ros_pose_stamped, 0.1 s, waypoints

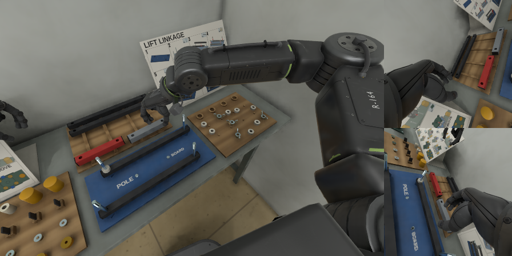R 472 -45 176, 0 1 -100, 59 81 1, 33, tips 13 17 104, 20 62 105, 5 62 105, -9 34 55, -18 33 48. L 516 290 223, 0 -1 -100, -95 32 0, 27, tips 12 -19 105, 20 -59 105, 6 -59 106, -8 -34 55, -17 -32 50. Base. Head -20 50. Camera 126 -26 540, 60 -22 -77, -34 -94 0
right_pose: {position: {x: 0.4723, y: -0.0449, z: 0.1762}, orientation: {x: 0.308, y: 0.951, z: 0.005, w: 0.000}}
right_gripper: {position: 0.0326}
right_thumb: {thumb_x: 0.0128, thumb_y: 0.0166, thumb_z: 0.1043}
right_index: {index_x: 0.0201, index_y: 0.0619, index_z: 0.1051}
right_middle: {middle_x: 0.0052, middle_y: 0.0617, middle_z: 0.1052}
right_ring: {ring_x: -0.0087, ring_y: 0.0341, ring_z: 0.0550}
right_little: {little_x: -0.0179, little_y: 0.0331, little_z: 0.0484}
left_pose: {position: {x: 0.5156, y: 0.2896, z: 0.2233}, orientation: {x: 0.582, y: -0.813, z: 0.003, w: 0.001}}
left_gripper: {position: 0.0270}
left_thumb: {thumb_x: 0.0123, thumb_y: -0.0194, thumb_z: 0.1046}
left_index: {index_x: 0.0200, index_y: -0.0591, index_z: 0.1054}
left_middle: {middle_x: 0.0057, middle_y: -0.0588, middle_z: 0.1055}
left_ring: {ring_x: -0.0079, ring_y: -0.0341, ring_z: 0.0552}
left_little: {little_x: -0.0175, little_y: -0.0324, little_z: 0.0500}
base: {forward: 0.0000, left: 0.0000, turn_left: 0.000}
head: {pan: -0.352, tilt: 0.869}

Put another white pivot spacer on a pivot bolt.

right_pose: {position: {x: 0.4857, y: -0.1244, z: 0.1562}, orientation: {x: 0.254, y: 0.967, z: 0.001, w: -0.001}}
right_gripper: {position: 0.0323}
right_index: {index_x: 0.0201, index_y: 0.0620, index_z: 0.1051}
right_middle: {middle_x: 0.0052, middle_y: 0.0613, middle_z: 0.1052}
right_ring: {ring_x: -0.0088, ring_y: 0.0341, ring_z: 0.0552}
right_little: {little_x: -0.0183, little_y: 0.0332, little_z: 0.0490}
left_pose: {position: {x: 0.5159, y: 0.2901, z: 0.2230}, orientation: {x: 0.583, y: -0.813, z: -0.001, w: 0.001}}
left_gripper: {position: 0.0268}
left_thumb: {thumb_x: 0.0125, thumb_y: -0.0192, thumb_z: 0.1046}
left_middle: {middle_x: 0.0057, middle_y: -0.0571, middle_z: 0.1055}
left_ring: {ring_x: -0.0079, ring_y: -0.0343, ring_z: 0.0547}
left_little: {little_x: -0.0173, little_y: -0.0323, little_z: 0.0500}
base: {forward: 0.0000, left: -0.0001, turn_left: 0.000}
